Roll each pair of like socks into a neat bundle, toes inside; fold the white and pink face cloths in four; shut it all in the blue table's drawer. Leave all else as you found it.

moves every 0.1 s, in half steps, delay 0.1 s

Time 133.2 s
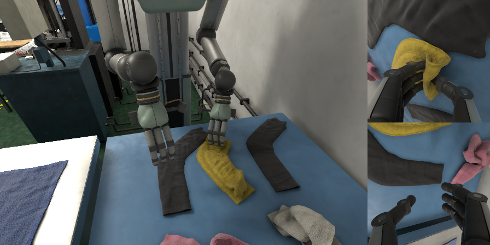C538 R481598340514593465534462414050t500465645i523532646m500533647r477533646e430568437 L529627380490587451537549579008t500510643i523488645m500485646r477488645e525562497

L494488491529490498500
L495490493529490498500i500503499
L497492495529490498500
L497492493529490496500t500493497i500503499m500507498r500503499
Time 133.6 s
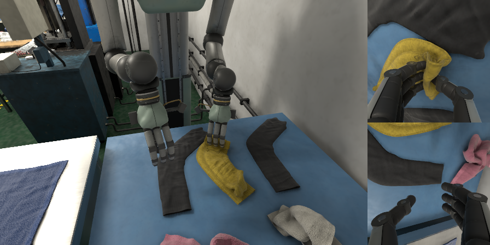C538 R481598340514593465534462414050t500465645i523532646m500533647r477533646e430568437 L528625378494595470531530590008t500510643i523489645m500485646r477488645e536567485

L495494493528492496500t500494498m500506499
L496494491528490496500t500493497
L496494491529490496500t500494498
L497496493528490496500
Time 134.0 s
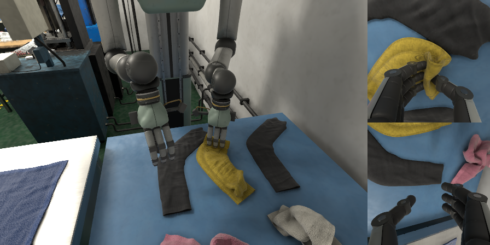C538 R481598340514593465534462414050t500465645i523532646m500533647r477533646e430568437 L527624377499600491525509596007t500511643i523489645m500486646r477489645e546568469

L495496493528490496500r500502500
L495496493528490496500
L494496491528490494500t500494498i500502500
L496498491528490494500
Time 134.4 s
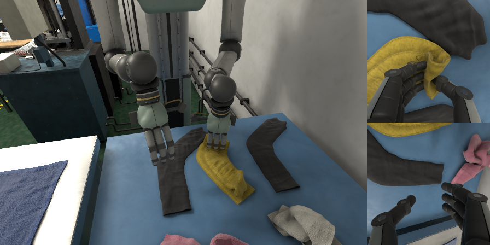C538 R481598340514593465534462414050t500465645i523532646m500533647r477533646e430568437 L526624375503599512518488598007t500511644i523489645m500486646r477489646e547567454

L496500491528490494500t500495498
L495500493528490494500
L495500493528490494500i500501500m500505499
L496500491528490494500t500496499
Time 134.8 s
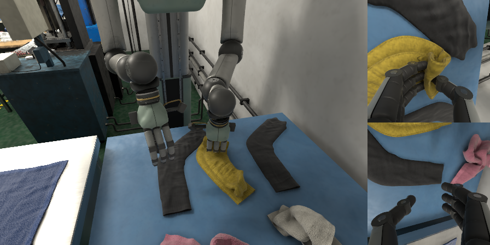C538 R481598340514593465534462414050t500465645i523532646m500533647r477533646e430568437 L525624374506594533510467594007t500511644i523489646m500486646r477489646e544563441

L496502491526490491500m500504499r500501500
L498502491526492491500e469472442
L497502493526492491500e463468445
L495506493526492491500t500496499
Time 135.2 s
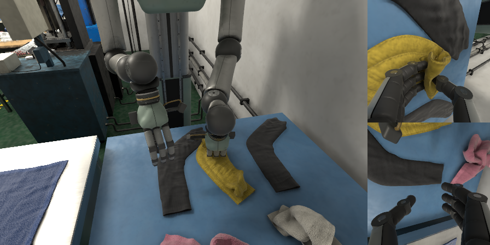C538 R480598340514593465534462414050t500465645i523532646m500533647r477533646e430568437 L525625372509585552501448585008t500512644i523489646m500487647r477489646e537557428

L495508493526492491500t500497499
L497506493524492493500e479438418
L498502498515494495500t500496498
Lt500497499
